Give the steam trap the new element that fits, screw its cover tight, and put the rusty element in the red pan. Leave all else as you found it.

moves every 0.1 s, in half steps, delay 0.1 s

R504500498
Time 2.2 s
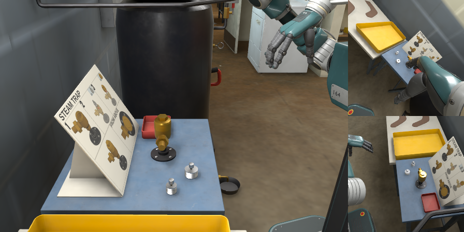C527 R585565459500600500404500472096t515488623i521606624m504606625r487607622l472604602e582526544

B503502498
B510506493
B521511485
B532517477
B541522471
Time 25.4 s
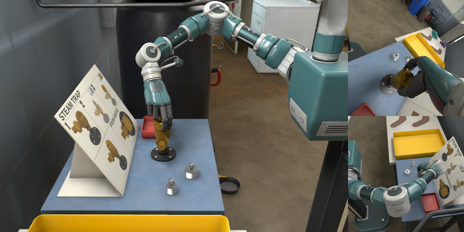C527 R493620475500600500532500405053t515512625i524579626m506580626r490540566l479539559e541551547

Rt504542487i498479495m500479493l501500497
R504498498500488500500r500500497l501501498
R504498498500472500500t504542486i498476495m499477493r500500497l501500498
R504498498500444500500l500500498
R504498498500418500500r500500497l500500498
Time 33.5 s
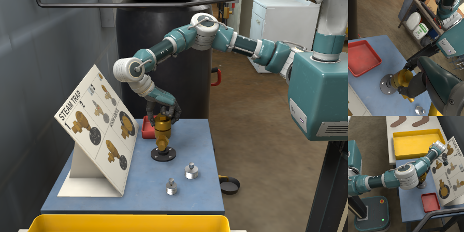C527 R492620476500600499589501546049t516514624i524578625m506579625r491541557l479540552e527556517

R502498498502382500500
R502498498500384500500r500502499l500501499e512468505
R502498498500384500500
R502498498500384500500
R502498498500382500500
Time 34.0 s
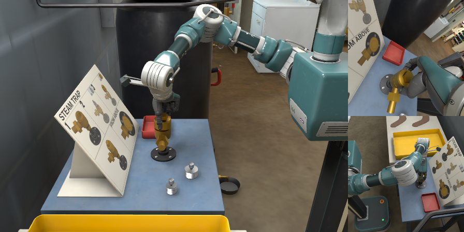C527 R492620476500600500509500600049t515514624i524578625m506579625r490543556l478542551e530549516

R502500498500382500500
R504500496500384500500e530482570
R504498496500384500500
R504498498500384500500
R504496498500384500500
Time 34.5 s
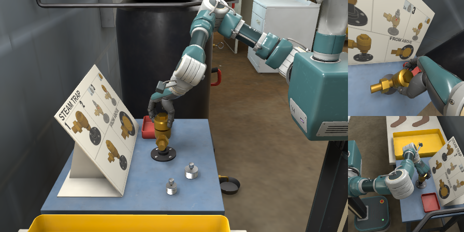C527 R492619475500600500420500560049t515514624i524578625m506579625r490543556l478542551e537544532

R504494498500384500500e551524602
R504492498498388500500
R506490497498394500500
R504488498498416500500
R504488498498442500500e523516534
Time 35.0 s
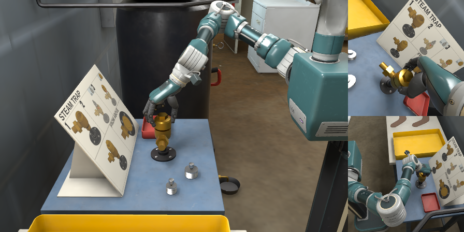C527 R492619475500600501405500469049t515515624i525578625m506579625r490543556l478542551e548550555

R502492498498472500500
R500498498498490500500
hold
hold
R502498498
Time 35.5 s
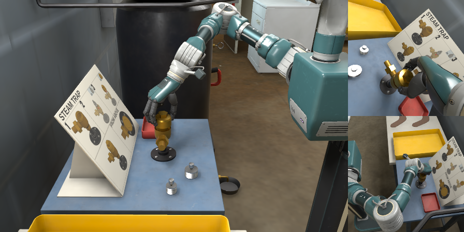C527 R492618475500600500412500452049t515515624i525578625m506579625r490543556l478542551e551553560

R502494498
R502486498
R502472498
R504452500
R514442505500504498500
R534444519500506498500
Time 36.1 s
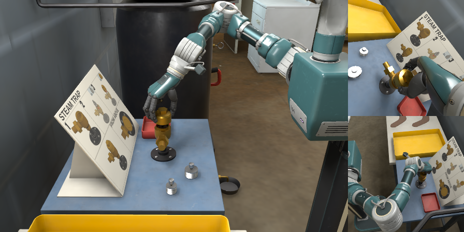C527 R492613475500600500412500452049t515515624i525578625m506579625r490543556l478542551e552551560

R557460533500510500500
R578482549502512500500e565502553
R585508555502512500500e567516555
R577536550500512500500e561530551
R559564537500512498500
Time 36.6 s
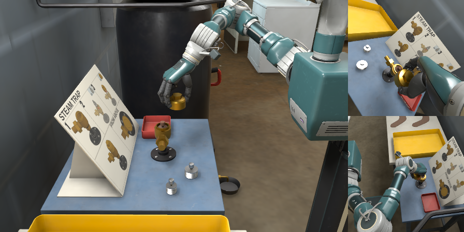C527 R506606485500600500408500460049t515515624i525578625m506579625r490543556l478542551e564550570

R546592526502512498500
R536606519502510498500
R531612515502510500500
R527606514500510500500
R521598508t505542486i496476494e491560507
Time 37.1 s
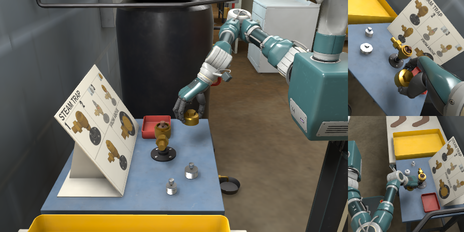C527 R517628493500600500405500469049t514515624i525578625m506579625r490543556l478542551e569562577

R512582503e490552505
R506562499e490544499
R502540498e496534502
R502522498e502528504
R502510500t501525495i499487498m501487497
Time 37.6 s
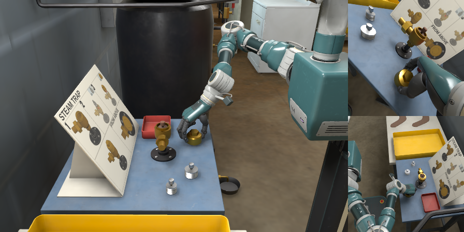C527 R520647494500600500404500472049t516514624i523578625m505579625r490543556l478542551e566574577

R502502500500502500500t500502500i500499500m500499500
Rt500499500i500501500m500501500
R502500498t500499500i500501500m500502500
Rt500499500i500502500m500502500
Rt500499500i499502500m500502500
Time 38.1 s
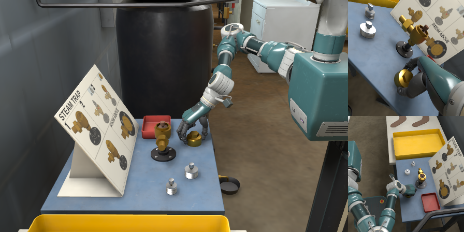C527 R520648494500600500404500472054t516511624i524580625m505581625r490543556l478542551e566575577

Rt499492499i500508500m500507500r500499502l500499501
Rt499489499i500512500m500512500r500498506l501498505
Rt499491500r500499504l500499504
R502498498t499496500i500504500m501504500r500497504l501498504
R502490498t500500501r500498504l501498503
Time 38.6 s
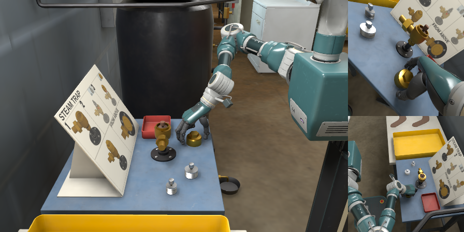C527 R520648494500600500404500472077t515501624i523593625m506593625r490541561l478540555e566575577

R502476498i500499500
R500450496t500501500l500500502
R496426494m500499500r500501502l500501502
R489404489t500506500i500494500m500493500
R481392484500502500500t500511500i500488500m500488500
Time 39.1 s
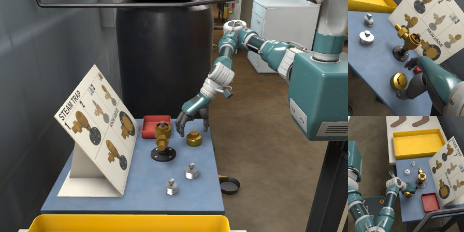C527 R519637494500600500404500472075t515502624i523592625m506592625r490540565l479539559e567572578

R472386476t500512500i500488500m500488500e490440481
R466386473500504500500t500511500i500488500m500488500
R453404466t500510500i500489500m500489500
R440428457502504500500t500509500i500495500m500495500
R425458446t500502500i500496500m500496500
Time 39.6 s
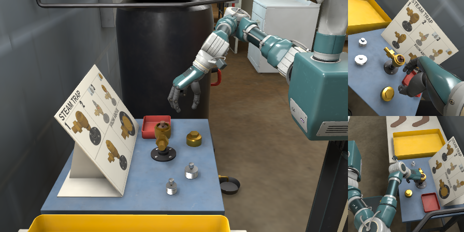C527 R510611488500600500403500475039t515519624i523573625m506573625r490540566l479539559e564558573

R416480439t500503500
R427496448500502502500t500503499i500497499m500497499e445484444
R447500462t499500500i500499500m500499500
R474500480498502502500t500501500m500501500
R491500491m500501500
